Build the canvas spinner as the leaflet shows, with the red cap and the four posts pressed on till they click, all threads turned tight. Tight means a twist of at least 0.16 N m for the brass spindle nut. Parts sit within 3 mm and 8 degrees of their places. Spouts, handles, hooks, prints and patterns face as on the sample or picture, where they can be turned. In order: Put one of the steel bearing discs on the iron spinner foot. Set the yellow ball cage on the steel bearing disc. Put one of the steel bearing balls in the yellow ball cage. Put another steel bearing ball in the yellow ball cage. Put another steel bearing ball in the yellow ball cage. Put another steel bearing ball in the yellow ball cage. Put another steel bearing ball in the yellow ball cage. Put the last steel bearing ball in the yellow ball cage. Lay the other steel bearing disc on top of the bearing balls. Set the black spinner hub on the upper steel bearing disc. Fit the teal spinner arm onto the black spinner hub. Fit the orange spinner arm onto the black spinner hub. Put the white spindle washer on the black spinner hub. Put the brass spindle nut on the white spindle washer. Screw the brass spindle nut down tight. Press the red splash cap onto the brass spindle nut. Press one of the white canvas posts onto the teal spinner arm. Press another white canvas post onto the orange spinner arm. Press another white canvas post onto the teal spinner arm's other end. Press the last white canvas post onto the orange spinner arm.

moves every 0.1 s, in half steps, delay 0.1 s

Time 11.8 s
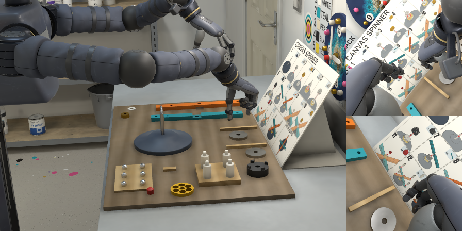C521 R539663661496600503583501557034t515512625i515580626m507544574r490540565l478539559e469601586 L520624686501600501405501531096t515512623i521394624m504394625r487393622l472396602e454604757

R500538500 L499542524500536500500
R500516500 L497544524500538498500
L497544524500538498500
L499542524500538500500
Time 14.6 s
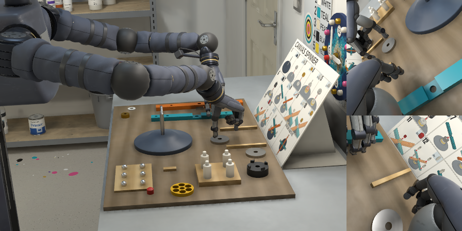C521 R527672655497600504583500556044t515506625i515587626m507544574r490540566l479539560e465604576 L518670706504600500498500600096t515512623i521394624m504394625r487393622l472396602e447623760

R483500494
hold
R500500500
hold
R500504500
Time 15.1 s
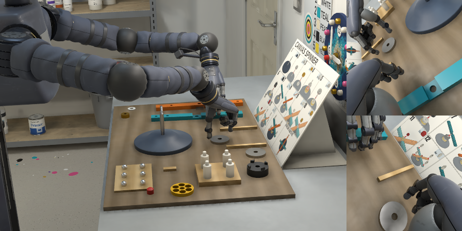C521 R524672654497600504583501556044t515506625i515587626m507544574r490540566l479539560e464604572 L518670706504600500498500600096t515512623i521394624m504394625r487393622l472396602e447623760

R498518500
R498530500
R498528500
R498520500
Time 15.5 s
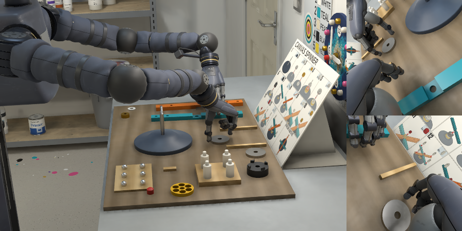C521 R523675654497600503583501556044t515506625i515587626m507544574r490540566l479539560e464606573 L518670706504600500498500600096t515512623i521394624m504394625r487393622l472396602e447623760

hold
R498510500t500498500i500499500
Rt500503500i500495500
Rt500503500
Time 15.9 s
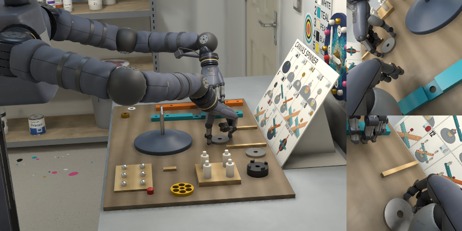C521 R524677654497600504583500556043t515506625i515586625m507544574r490540566l479539560e464607573 L518670706504600500498500600096t515512623i521394624m504394625r487393622l472396602e447623760

Rt500503500i500495500
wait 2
Rt500498500
Ri500495500
hold
Rt501503500l500500499
Rt501510500i501490500m500500497r500500498l501501498
Rt501516499i502484499r500500497l501500497
Rt501516499i502483498m500500497r500500497l501500497
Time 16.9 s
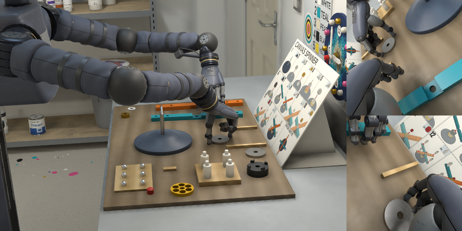C521 R524677655497600504582500557043t515506625i514584625m507544574r490540566l479539559e464607573 L518670706504600500498500600096t515512623i521394624m504394625r487393622l472396602e447623760

R498508498t501516499i502483498m500500497r500500497
R498506498t501516499i501483498m500500497r500500497l501500498
R498502498t501516498m500500497r500500497l500500498
R498500498t501516498m500500497r500500497l500500498
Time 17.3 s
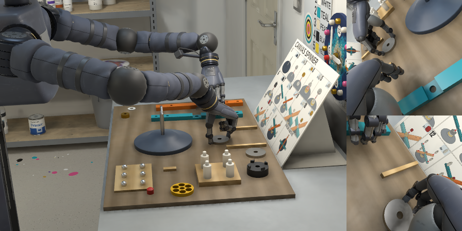C521 R524677655497600504583500556035t515511625i515579625m507544569r490540562l479539556e464607573 L518670706504600500498500600096t515512623i521394624m504394625r487393622l472396602e447623760

R500496498
R500492498m500500497r500501497l500501498
R500490500
R500488502i502483497m500500497l500501498
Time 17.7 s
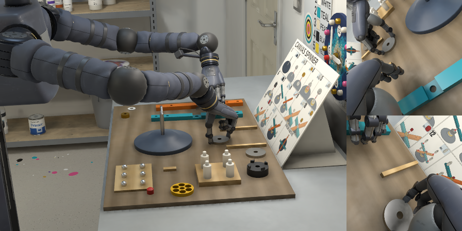C521 R523676654497600503583501556035t515512624i515579625m507544566r490540559l479540553e464607573 L518670706504600500498500600096t515512623i521394624m504394625r487393622l472396602e447623760

hold
Rm500501498r500501499l500501499
R498498498
R498498498t501514498i502486498r499502499l500501499
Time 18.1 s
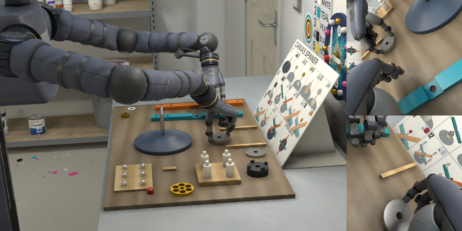C521 R524675654497600504583501556024t515518624i516571624m507545563r490541557l478541551e464606573 L518670706504600500498500600096t515512623i521394624m504394625r487393622l472396602e447623760

R500500500t501510498i501492499
Rt499496502i498506503m500498512r500499510l501498509
Rt499497502i498505503r500498510
Rt499499502i499503502
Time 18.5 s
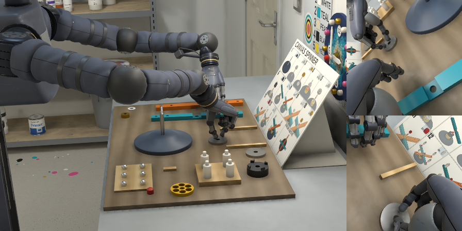C521 R523674654497600504583501556005t516531622i517559623m507544565r490541558l478541553e464606573 L518670706504600500498500600096t515512623i521394624m504394625r487393622l472396602e447623760

Rt499504500i500497500l500500502
Rt499506500i500496500
Rt500505500i500496500
Rt500504500i500496500
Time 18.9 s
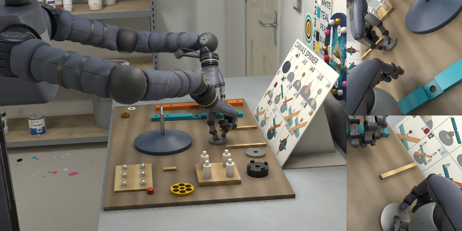C521 R523674654497600504583501556006t515531624i516561625m507543574r490540566l479539560e464606573 L518670706504600500498500600096t515512623i521394624m504394625r487393622l472396602e447623760

Rt500504500i500495500
Rt500490500i499512500
Rt500481500i499524499
Rt500474500i500536497
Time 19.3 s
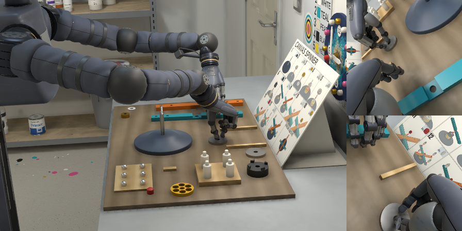C521 R523674654497600504583501556002t515533624i516559626m507543574r490540566l479539560e464606573 L518670706504600500498500600096t515512623i521394624m504394625r487393622l472396602e447623760

R500500500t500481500i501528497
Ri500508500
Ri499496502
hold
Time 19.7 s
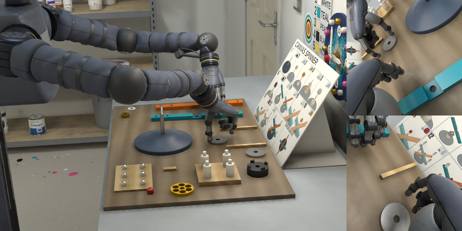C521 R523675654497600504583501556045t515508625i516594623m507543574r490540566l479539560e464606573 L518670706504600500498500600096t515512623i521394624m504394625r487393622l472396602e447623760

Ri500496501
R500494500
R500484500
R500478500
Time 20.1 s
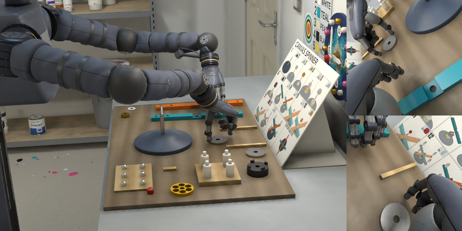C521 R523674654497600504583501557043t515507624i515587625m507543574r490540566l479539560e464606572 L518670706504600500498500600096t515512623i521394624m504394625r487393622l472396602e447623760

R500478500
R500484500
hold
hold
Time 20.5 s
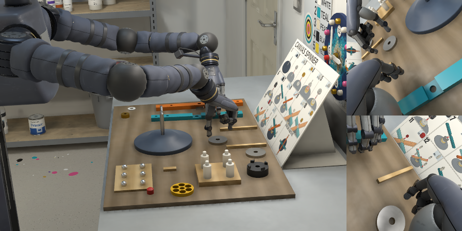C521 R524670654497600504583501556043t515507624i515587625m507543574r490540566l479539560e464604572 L518670706504600500498500600096t515512623i521394624m504394625r487393622l472396602e447623760

hold
R494512497
R489524495
R491530495
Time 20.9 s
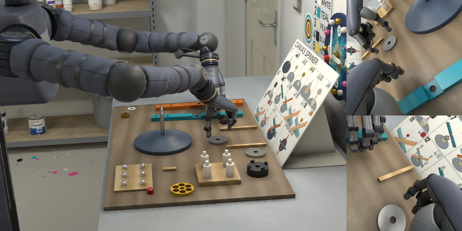C521 R523671654497600503583501557043t515507624i515587625m507543574r490540566l479539560e464604572 L518670706504600500498500600096t515512623i521394624m504394625r487393622l472396602e447623760

R496530496
R498524498
R498516500
hold
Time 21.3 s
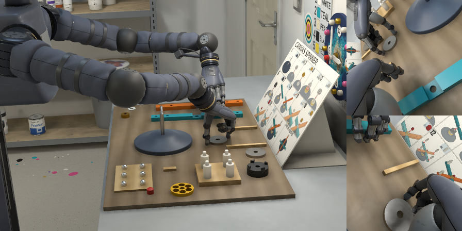C521 R522677653497600504583500556043t515507624i515586625m507543574r490540566l479539560e463607571 L518670706504600500498500600096t515512623i521394624m504394625r487393622l472396602e447623760

Ri500501500
hold
Rt500504500i500495500
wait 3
Rt501504500i501495500
R498508498t501500500i501499500
Rt501506500i501493500m500500499r500500499l500500499
Rt501512500i501487500m500500497r500500497l500500497
Rt501517499i501482499l501500497
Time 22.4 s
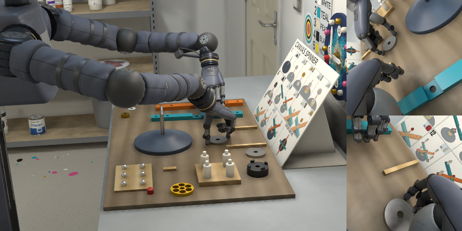C521 R522677653497600504583500556041t515508624i515586625m507543574r490540566l479539560e463608571 L518670706504600500498500600096t515512623i521394624m504394625r487393622l472396602e447623760

Rt501516499i502483499m500500497r500500497
Rt501516498i502483498m500500497r500500497l501501498
R498506498m500500497l501500498
R498502498i501483498m500500497r500500497l500500498
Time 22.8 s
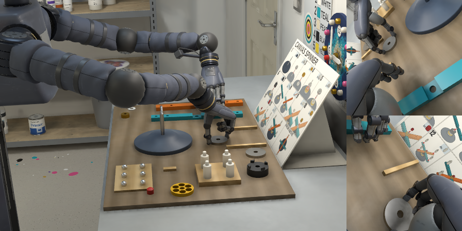C521 R522677654497600504583500556034t515513625i515581626m507543570r490540562l479540556e463608571 L518670706504600500498500600096t515512623i521394624m504394625r487393622l472396602e447623760

R498500500m500500497l500500498
R498496500m500500497r500501497l500500498
R498492498
R500490498i502482498m500500497r500501498l500501498
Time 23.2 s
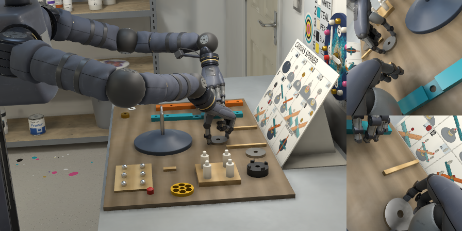C521 R522676654497600504583501556033t515514625i515581625m507543566r490540559l479540554e463608571 L518670706504600500498500600096t515512623i521394624m504394625r487393622l472396602e447623760

R500488500
R498496500t501516497i502483497m500501498r500501499
Rt501517497l500501499
Rt501518497m500501499r500501499
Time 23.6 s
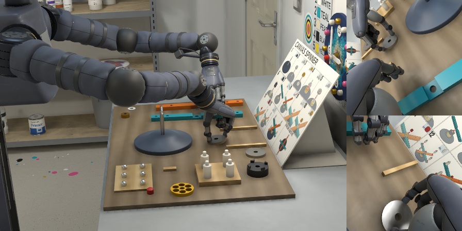C521 R522675653496600503583501556028t515517624i516576625m507544563r490541557l478541552e463607571 L518670706504600500498500600096t515512623i521394624m504394625r487393622l472396602e447623760

Rr499501499
hold
hold
hold
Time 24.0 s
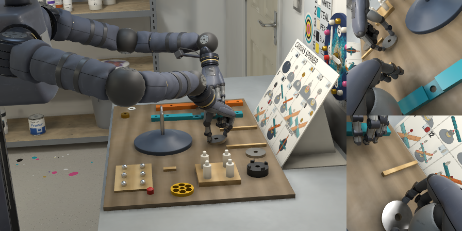C521 R522675653497600504583501556028t515517625i516575625m507545562r490542556l478541551e463607571 L518670706504600500498500600096t515512623i521394624m504394625r487393622l472396602e447623760

hold
R500496500
hold
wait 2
R498488500t503518497i501485497r500501500 Lt500492501i500508501m500508500r500508500l500506503
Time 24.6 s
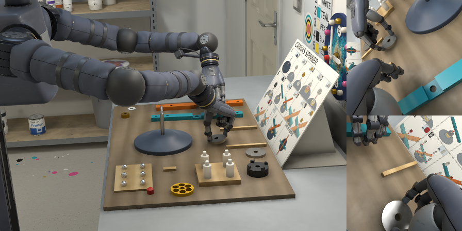C521 R522674653497600504582501557028t515517625i516575625m507545562r489542556l478542551e463607571 L518670706504600500498500600096t515512623i521394624m504394625r487393622l472396602e447623760

R496474500e502480496 Lt500489501i500512501m500512500r500512500l500509505
R490458501500496500500 Lt500487501i500513501m500512500r500512500
R478448500500490500500 Lt500488500i500511500m500512500r500512500l501506503
R462440500500482500500 Lt500488500i500511500m500512500r500512500l501509503
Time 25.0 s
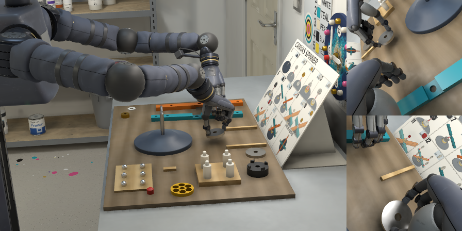C521 R520668654497600503581501558028t516517625i515575625m507545562r490543556l478542551e463603570 L518670706504600500498500600077t515499625i521408626m504406625r488406622l472404607e447624760

R444436500500476500500 Lt500488500i500510500m500512500r500512500l500510502
R430438501500472500500 Lt500488500i500511500m500512500r500512500l500513501
R422442502500470500500e480466464 Lt500498500i500501500m500501500r500505500l499506499
R418444503500468502500 Lt500494499i500503499m500501499r500505500l500505498
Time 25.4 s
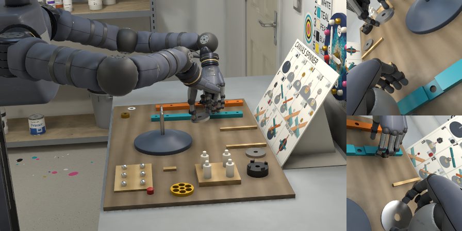C521 R507655654497600503569500572028t516517625i515575625m507545562r490543556l478542551e460597563 L518670706504600500498500600048t515485625i521422626m504422625r488422622l473420611e447624760

R418444501500468502500 Lt500498500i500504500m500504500l500498499
R420448500500470502500 Lt500497500i500505500m500505500l500502500
R424456502500472502500 Lt500501500i500500501m500501500
R434474501500478502500 Lt500493500i500503500m500501500
